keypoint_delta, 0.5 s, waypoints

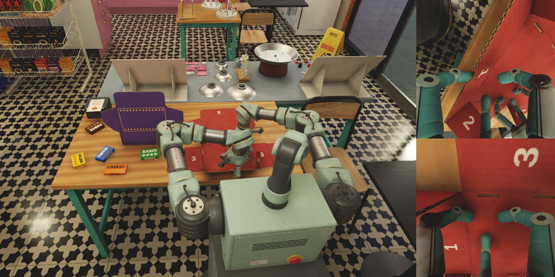R 176 982 1001, 0 100 0, -39 0 -92, 46, tips 0 -31 133, 27 16 133, -26 16 133. L 131 938 846, -3 96 28, -91 -14 39, 47, tips 0 31 133, 29 -17 133, -27 -15 133. Base. Camera 985, 1 67 74, 100 -1 0

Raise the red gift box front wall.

R500510500504501504500501496t500500501i499499501m496499502 L492477561516516449492502458t500500500i496503498m499500501 B500500500
